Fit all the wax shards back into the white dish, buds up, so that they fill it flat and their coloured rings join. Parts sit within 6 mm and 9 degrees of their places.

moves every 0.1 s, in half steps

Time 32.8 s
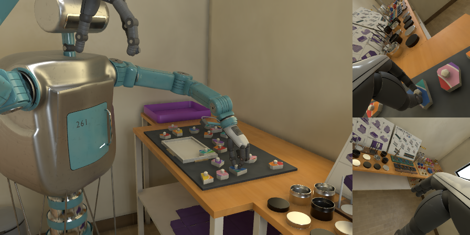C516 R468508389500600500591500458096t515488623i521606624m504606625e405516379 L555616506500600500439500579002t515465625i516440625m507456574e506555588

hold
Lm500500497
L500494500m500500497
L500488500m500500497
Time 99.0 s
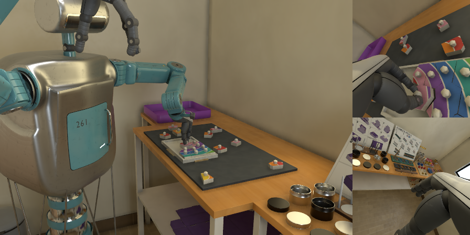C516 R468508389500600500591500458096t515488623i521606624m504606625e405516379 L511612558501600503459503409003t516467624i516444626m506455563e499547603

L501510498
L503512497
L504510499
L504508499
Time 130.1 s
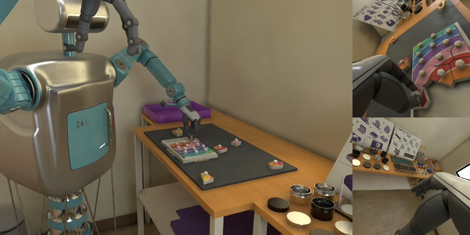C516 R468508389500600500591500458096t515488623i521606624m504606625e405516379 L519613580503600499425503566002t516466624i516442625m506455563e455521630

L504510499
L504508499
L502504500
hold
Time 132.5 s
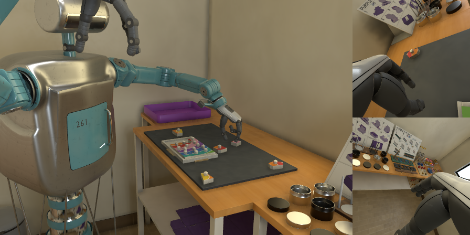C516 R468508389500600500591500458096t515488623i521606624m504606625e405516379 L559606545500600499412500548016t515475624i516431625m507457573e490553612

L601500412502484500500
L601502412502484500500
L600504414501484498500
L591510421501486498500
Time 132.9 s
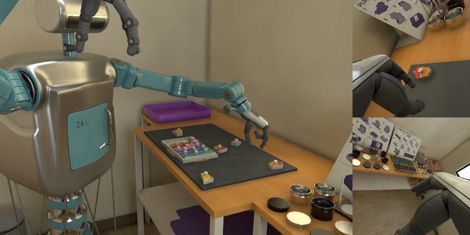C516 R468508389500600500591500458096t515488623i521606624m504606625e405516379 L580606527499600499407499537016t515475624i516431625m507457574e505560587

L579516430501488498500
L556526453501492498500
L534532473501494498500
L516524490
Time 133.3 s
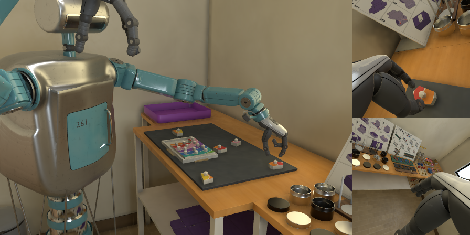C516 R468508389500600500591500458096t515488623i521606624m504606625e405516379 L592611516499600500405499531016t515475624i516431625m507457574e511561567

hold
hold
hold
L503514503t500497501i500505500
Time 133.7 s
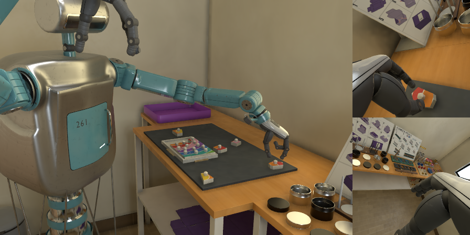C516 R468508389500600500591500458096t515488623i521606624m504606625e405516379 L593612516500600500405500530016t515475624i516431625m507457574e511562566

L505524503
L502524501t500496500i500505500
L500516502t500494500i500505500
Li500505500
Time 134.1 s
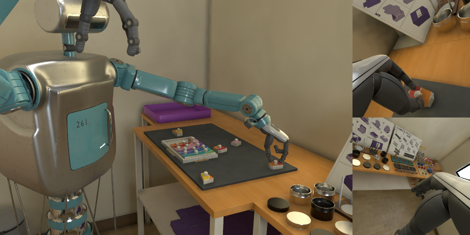C516 R468508389500600500591500458096t515488623i521606624m504606625e405516379 L593616516500600500405500530009t515471625i516437626m507457574e510563565

L500502500t499496500i500506500
Lt500495500i501506500
Lt500495500i501506500
Lt501497499i501504499
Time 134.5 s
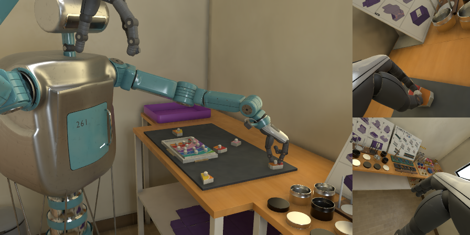C516 R468508389500600500591500458096t515488623i521606624m504606625e405516379 L593616516500600500405500530003t515467625i516442626m507457574e510563564

Lt501493497i501507497m500500497
L500502500t501492497i501508497
L500500500t500490497i501509497m500500497
L500494500m500500497
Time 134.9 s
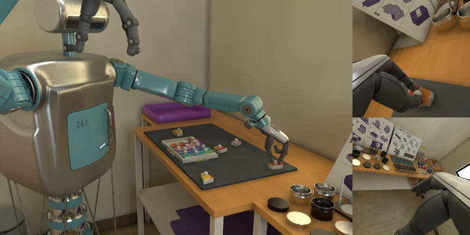C516 R468508389500600500591500458096t515488623i521606624m504606625e405516379 L593616516500600500405500530002t515466624i516443626m507457571e510563564

L500486500m500500497
L500476500t501491498m500500497
L498466500e503482512
L491460506500502498500m500500497e503482526
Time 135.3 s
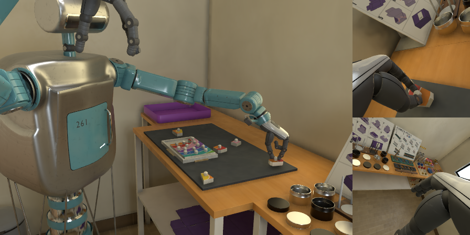C516 R468508389500600500591500458096t515488623i521606624m504606625e405516379 L593612516500600500405500530002t515466625i516443626m507456568e511561566

L481460515500504500500e496486542
L457466532500508500500e488494573
L434470548500510500500m500500497
L415482563500514500500
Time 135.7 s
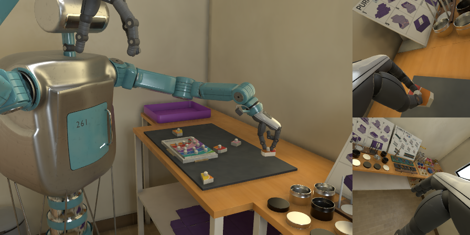C516 R469509389500600500591500458096t515488623i521606624m504606625e405516379 L585604522501600500406501535002t515466625i516442626m507456565e508559580

L406492570500516502500
L401500573500516502500t502491497m500499499
L401500573499516502500
L399502572499516502500
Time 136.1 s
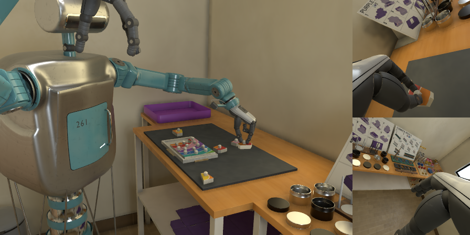C516 R468508389500600500591500458096t515488623i521606624m504606625e405516379 L567603535501600501410501544002t515466624i516442626m507456563e496557604

L401500571500516502500
L401500571500516502500
L401500573500516502500
L401502573499516502500
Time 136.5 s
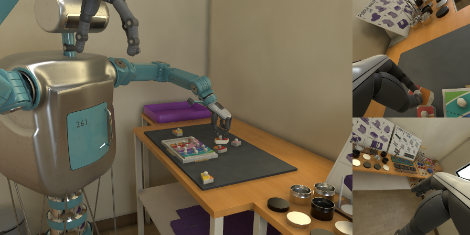C516 R468508389500600500591500458096t515488623i521606624m504606625e405516379 L544603552501600501417501555002t516466624i516442626m507455563e479544622

L401502573499516502500e405412547
L401500573500516502500e405414533
L403500571500516502500e404416521
L410504567500516500500
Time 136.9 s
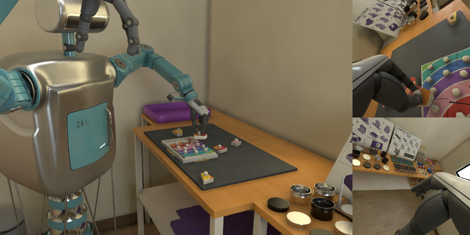C516 R468508389500600500591500458096t515488623i521606624m504606625e405516379 L523603567501600501423500564002t516466624i516442626m507455563e459525629

L422510557498512500500
L446514541499508502500
L469522524500506502500
L488526509
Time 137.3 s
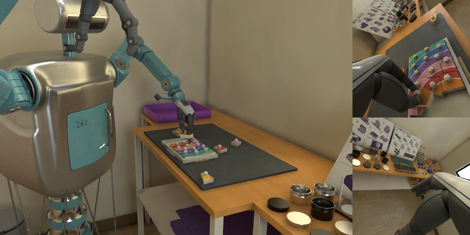C516 R468508389500600500591500458096t515488623i521606624m504606625e405516379 L511606576500600500428500570002t516466624i516442626m507455563e449516629

L497526503
L500516500
hold
hold
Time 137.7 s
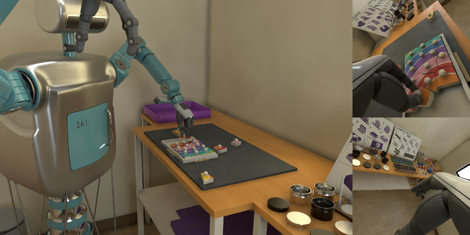C516 R468508389500600500591500458096t515488623i521606624m504606625e405516379 L510610576500600500428500570002t516466624i516442626m507455563e450517629

L500500500
L500504500498498499500
L498506499495498497500
L498508500
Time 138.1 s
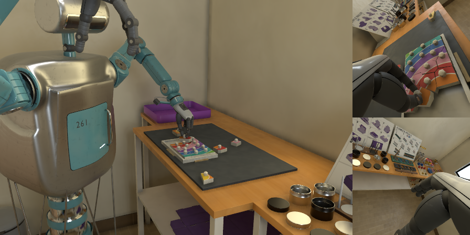C516 R468508389500600500591500458096t515488623i521606624m504606625e405516379 L510611576501600498428502569002t516466624i516442626m507455563e450518629

L500508500
L500510500
L500510500
L501512498
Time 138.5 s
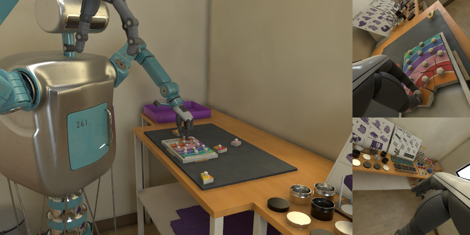C516 R468508389500600500591500458096t515488623i521606624m504606625e405516379 L510613576501600498428502569002t516466624i516442626m507455563e451519629

L503510497
L501510498
L500508498
L500506498
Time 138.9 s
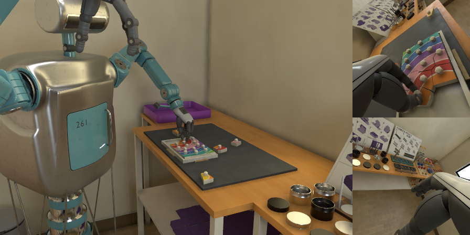C516 R468508389500600500591500458096t515488623i521606624m504606625e405516379 L511615575501600498428502569002t516466624i516442626m507455563e452521630

hold
hold
L500500500500498500500t500493499i501507498
Lt500498499i500502499
